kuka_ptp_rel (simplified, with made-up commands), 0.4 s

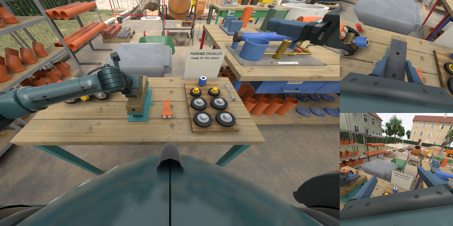R joints 19 72 22 139 -113 55 12, 433 -276 1251, 93 35 -7, 36 -86 36, 110. L joints 75 47 -81 118 31 -77 -105, 554 168 977, 79 0 -61, 0 -100 0, 50. Torso joints 371. Base. Head 0 50. Camera 107 0 1295, 64 0 -77, 0 -100 0

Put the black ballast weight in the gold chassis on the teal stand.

L: PTP_REL {A1 -0.54, A2 -0.02, A3 -0.33, A4 -0.05, A5 -0.76, A6 0.31, A7 0.37}
L: GRIP(39.6)
